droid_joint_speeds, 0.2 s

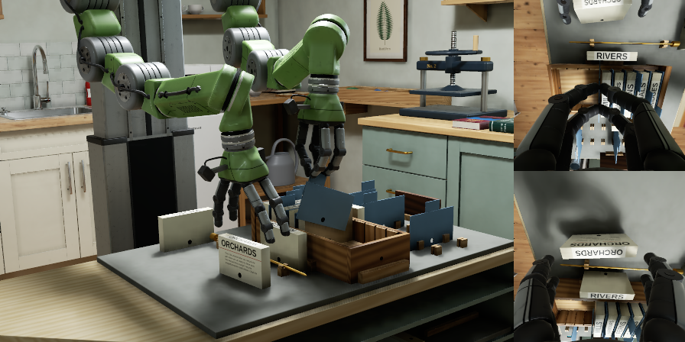R joints -4 19 41 38 146 120 -42, 603 -141 114, -1 14 -99, -100 -9 0, 126, tips 18 -74 147, 18 74 147, -18 74 146, -18 -74 146. L joints -15 28 32 49 133 138 144, 609 20 197, 0 -9 -100, -100 1 0, 0, tips 18 6 146, 18 -7 146, -18 -5 145, -18 4 145. Torso joints 791. Base. Camera 1606 -820 446, -81 56 -19, 57 82 -3

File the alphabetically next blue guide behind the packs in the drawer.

[0.00, 0.01, -0.01, 0.00, 0.00, 0.00, 0.00, 0.00, 0.000, 0.000, 0.000, 0.000, 0.000, 0.000, 0.000, 0.000, 0.000, 0.000, 0.000, 0.000, -0.02, -0.03, -0.02, 0.04, -0.01, -0.04, 0.04, 1.00, 0.000, 0.000, 0.000, 0.000, 0.000, 0.000, 0.000, 0.000, 0.000, 0.000, 0.000, 0.000, 0.000, 0.000, 0.000, 0.00]
